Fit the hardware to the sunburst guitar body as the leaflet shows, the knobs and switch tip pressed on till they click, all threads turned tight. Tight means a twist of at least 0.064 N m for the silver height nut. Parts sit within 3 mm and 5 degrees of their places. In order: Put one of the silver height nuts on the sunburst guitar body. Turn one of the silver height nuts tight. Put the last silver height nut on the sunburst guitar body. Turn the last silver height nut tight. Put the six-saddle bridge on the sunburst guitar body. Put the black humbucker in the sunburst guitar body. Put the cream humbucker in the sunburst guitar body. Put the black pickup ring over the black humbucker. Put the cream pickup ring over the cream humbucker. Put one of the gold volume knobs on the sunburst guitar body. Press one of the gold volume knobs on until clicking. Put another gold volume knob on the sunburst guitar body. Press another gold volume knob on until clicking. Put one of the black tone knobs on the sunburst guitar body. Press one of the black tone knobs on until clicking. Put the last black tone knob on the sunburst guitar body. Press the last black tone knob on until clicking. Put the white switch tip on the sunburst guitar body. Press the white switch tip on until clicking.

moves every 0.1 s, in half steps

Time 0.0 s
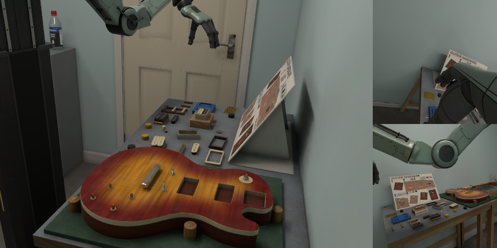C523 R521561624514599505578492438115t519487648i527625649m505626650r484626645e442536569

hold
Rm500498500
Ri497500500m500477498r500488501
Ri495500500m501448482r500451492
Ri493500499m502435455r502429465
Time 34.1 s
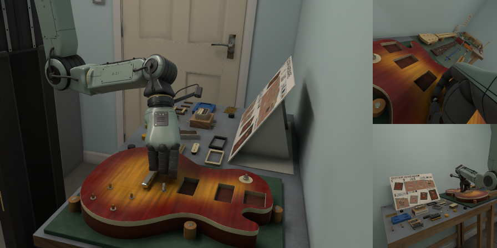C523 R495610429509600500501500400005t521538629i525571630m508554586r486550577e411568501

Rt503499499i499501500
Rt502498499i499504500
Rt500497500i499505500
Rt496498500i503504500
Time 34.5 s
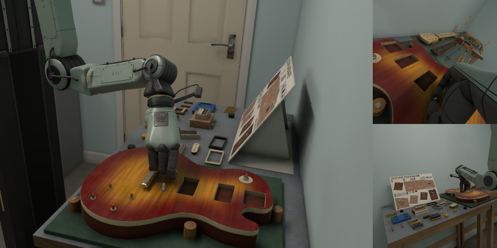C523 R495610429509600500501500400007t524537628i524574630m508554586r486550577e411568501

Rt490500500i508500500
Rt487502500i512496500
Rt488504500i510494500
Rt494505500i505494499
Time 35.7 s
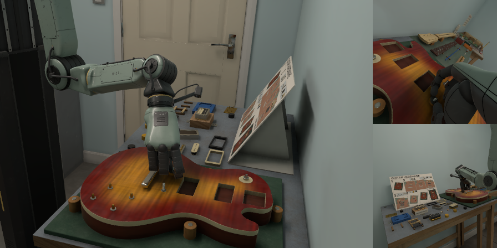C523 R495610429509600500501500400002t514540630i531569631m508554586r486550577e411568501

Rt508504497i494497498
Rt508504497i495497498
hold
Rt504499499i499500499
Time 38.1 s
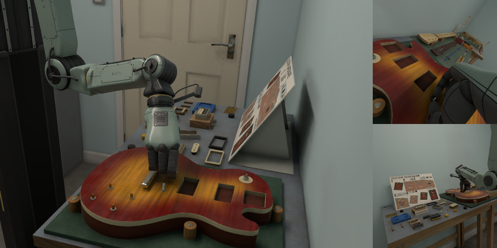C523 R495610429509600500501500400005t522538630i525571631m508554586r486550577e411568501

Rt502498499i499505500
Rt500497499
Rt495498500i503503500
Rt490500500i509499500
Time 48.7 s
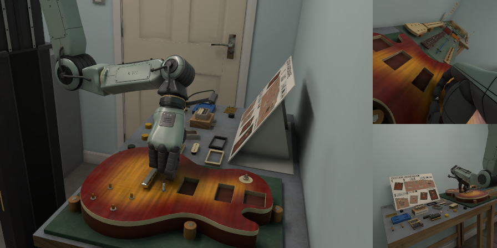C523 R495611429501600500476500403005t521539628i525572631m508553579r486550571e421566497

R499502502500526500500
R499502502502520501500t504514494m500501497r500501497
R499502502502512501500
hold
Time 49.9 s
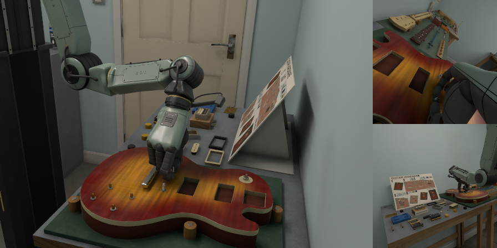C523 R495611430501600501461501408007t519537628i525573631m508554575r486551568e425565495

Rt501494501i499507500m500499505r500499504
Rt502495501i498507500m500499507r500499506
Rt502499500i498506500m500501508r500500508
R500498500t502502500i498503500m500500507r500499507
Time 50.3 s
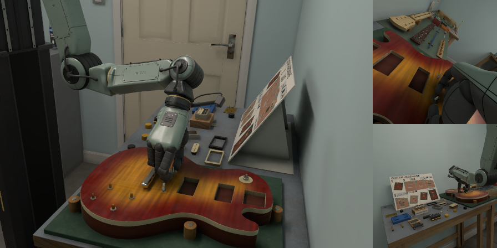C523 R495611430501600500461501408016t521532629i524580630m508553582r486550573e425565496

R500490500m500500506r500499505
R500478500498500499500i500499500m500499505r500498504
R499460502493498495500i500498500
R498442506488492489500
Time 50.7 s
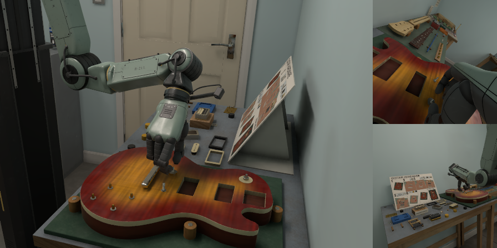C523 R495604430503600497463498407013t522534629i523580630m508553589r486548580e424565496

R498426513483486483500i500498500m500500501
R497416522481480479500
R497410532481474482500
R497406539482468484500
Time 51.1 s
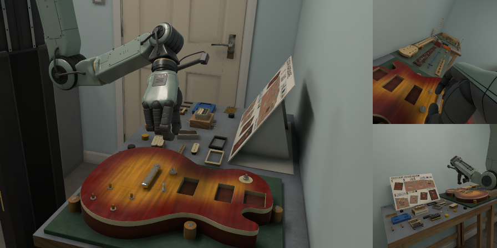C523 R495585435519597485478489403012t522534629i523579630m508553589r486548580e414568502

R499412550485466487500
R499424560489468492500
R499440570492472494500
R498458572496478495500
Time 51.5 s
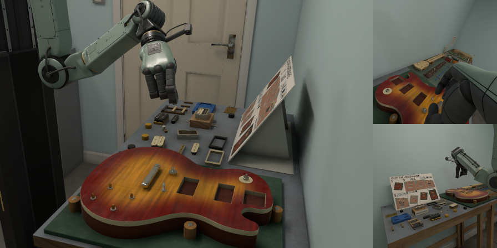C523 R495569449529594482500481402012t522534629i523579630m508553589r486548580e404568506

R498470562499484494500
R498476548501490496500
R498484530501494498500
R501490516
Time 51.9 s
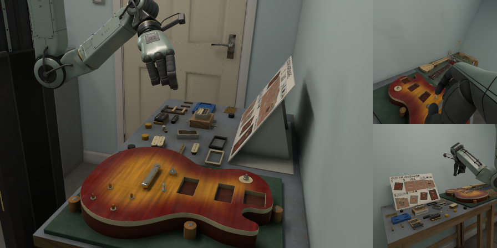C523 R494565458532593483506481402012t522534629i523579630m508553589r486548580e401568507

R503494507500500500500
hold
hold
hold
B499500502
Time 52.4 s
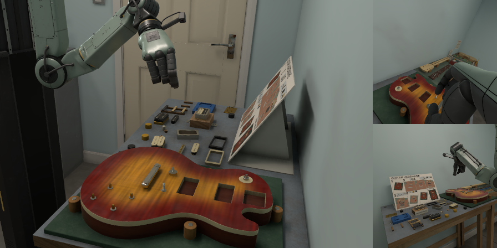C523 R495564458532593483506481402012t522534629i523579630m508553589r486548580e401568507

B498500506
B497500511
B495500517
B493500522
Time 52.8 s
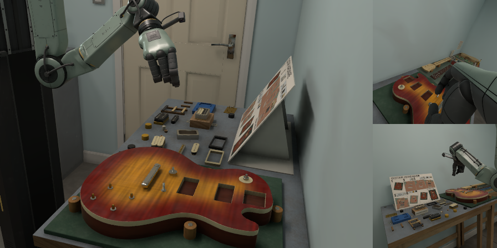C523 R495564462532593485509481402012t522534629i523579630m508553589r486548580e400568508

R499500502 B491500527
B490500532
B489500536
B487500540
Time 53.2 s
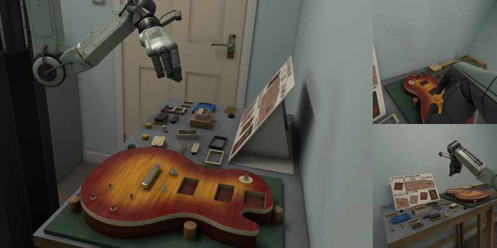C523 R496564473534593487517481403012t522534629i523579630m508553589r486548580e397568511

B485499545
B484499550
B484499552
R499500502 B483499554
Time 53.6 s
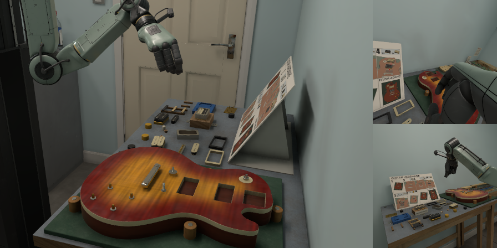C523 R494564495535593493532481407012t522534629i523579630m508553589r486548580e391568516

B481499558
R500500500 B480499561
B480499563
B479499565
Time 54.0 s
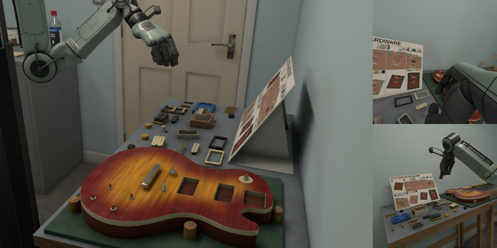C523 R488564520536593500549481415012t522534629i523579630m508553589r486548580e383568521

B478499567
B478498568
B479498568
B478498567
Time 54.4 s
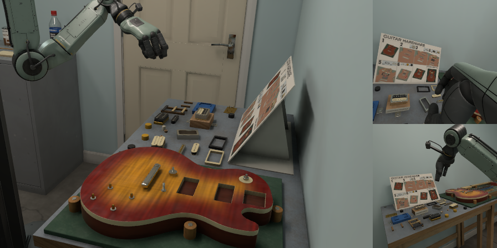C523 R475564546535593507566481427012t522534629i523579630m508553589r486548580e373568524

B478498567
B478498567
B479498566
B479498564
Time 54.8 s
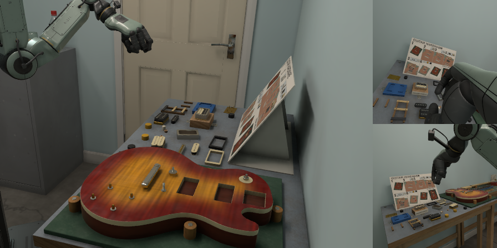C523 R458564568533593514580481443012t522534629i523579630m508553589r486548580e362568525

B480498562
B480498561
B481499558
B482499555
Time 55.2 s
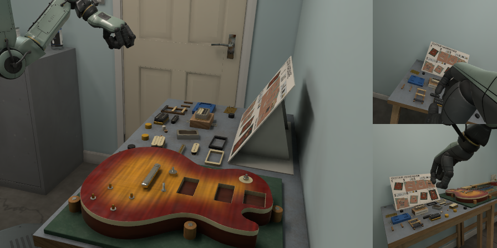C523 R438564584530593520589481459012t522534629i523579630m508553589r486548580e353568524

B483499553
B484499551
B485499546
B487499542
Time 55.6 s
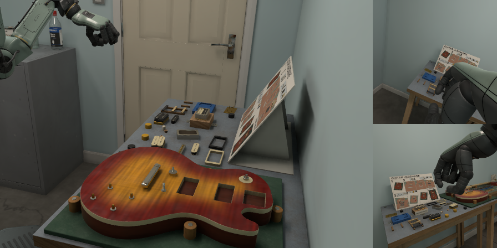C523 R420564595526593525595481474012t522534629i523579630m508553589r486548580e345568522

B488499538
R503500500 B490499534
B491499528
B493499524
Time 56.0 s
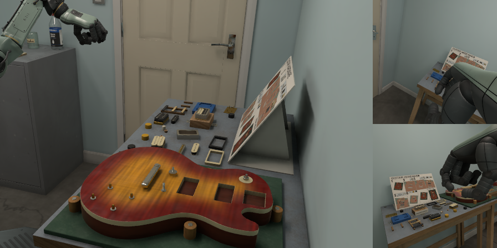C523 R407564600523593528597481484012t522534629i523579630m508553589r486548580e340568519

B494499519
B496499514
B497499509
B500499504
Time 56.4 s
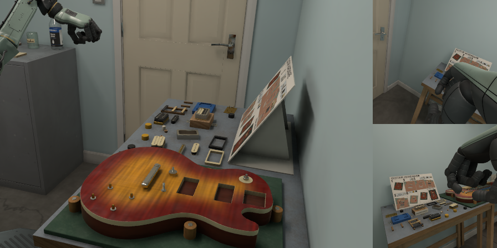C523 R402564602522593529597481488012t522534629i523579630m508553589r486548580e338568518

B504499497
B512499488
B521499481
B529499476
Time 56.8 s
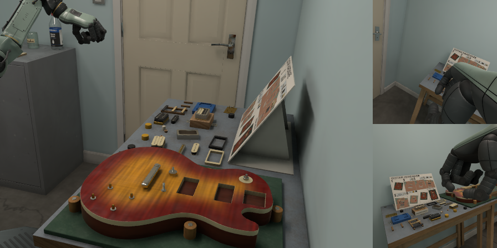C523 R409564602524593528597480484012t522534629i523579630m508553589r486548580e342568522

R506504502 B536499470
R504502501 B542498462
B548498454
R503500500 B553498450
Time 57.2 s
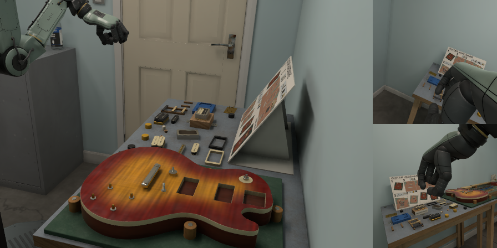C523 R434564604527593524594481472012t522534629i523579630m508553589r486548580e356568533

B556497445
B559497441
B560497441
B560497441
